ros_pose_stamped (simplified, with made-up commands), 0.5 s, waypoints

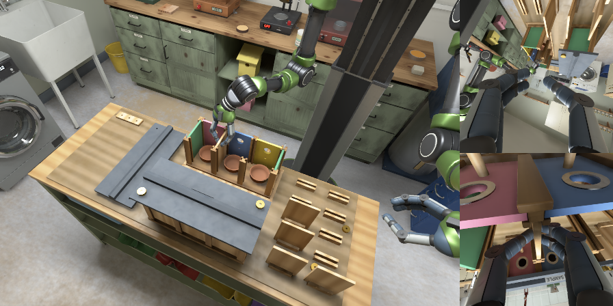R 510 -327 165, 40 19 -90, -22 97 10, 3, tips 0 -11 145, 12 9 146, -12 9 146. L 634 235 424, -29 -76 -58, 95 -18 -25, 21, tips 0 20 146, 12 -18 146, -12 -19 146. Base. Camera 1060 54 936, -53 -33 -78, -56 82 4
right_pose: {position: {x: 0.5098, y: -0.3266, z: 0.1646}, orientation: {x: -0.096, y: 0.970, z: 0.074, w: 0.213}}
right_gripper: {position: 0.0026}
right_thumb: {thumb_x: 0.0000, thumb_y: -0.0109, thumb_z: 0.1447}
right_index: {index_x: 0.0115, index_y: 0.0088, index_z: 0.1460}
right_middle: {middle_x: -0.0115, middle_y: 0.0088, middle_z: 0.1458}
left_pose: {position: {x: 0.6343, y: 0.2345, z: 0.4239}, orientation: {x: 0.647, y: 0.610, z: -0.413, w: 0.197}}
left_gripper: {position: 0.0212}
left_thumb: {thumb_x: 0.0000, thumb_y: 0.0198, thumb_z: 0.1456}
left_index: {index_x: 0.0115, index_y: -0.0183, index_z: 0.1464}
left_middle: {middle_x: -0.0115, middle_y: -0.0187, middle_z: 0.1465}
base: {forward: 0.0000, left: 0.0000, turn_left: 0.000}

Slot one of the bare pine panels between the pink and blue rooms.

right_pose: {position: {x: 0.5114, y: -0.3255, z: 0.1626}, orientation: {x: -0.097, y: 0.970, z: 0.070, w: 0.210}}
right_gripper: {position: 0.0090}
right_thumb: {thumb_x: 0.0000, thumb_y: -0.0150, thumb_z: 0.1451}
right_index: {index_x: 0.0115, index_y: 0.0127, index_z: 0.1462}
right_middle: {middle_x: -0.0115, middle_y: 0.0127, middle_z: 0.1460}
left_pose: {position: {x: 0.6347, y: 0.2352, z: 0.4235}, orientation: {x: 0.647, y: 0.612, z: -0.412, w: 0.194}}
left_gripper: {position: 0.0213}
left_thumb: {thumb_x: 0.0000, thumb_y: 0.0197, thumb_z: 0.1456}
left_index: {index_x: 0.0115, index_y: -0.0187, index_z: 0.1465}
left_middle: {middle_x: -0.0115, middle_y: -0.0185, middle_z: 0.1466}
base: {forward: 0.0000, left: 0.0005, turn_left: 0.000}
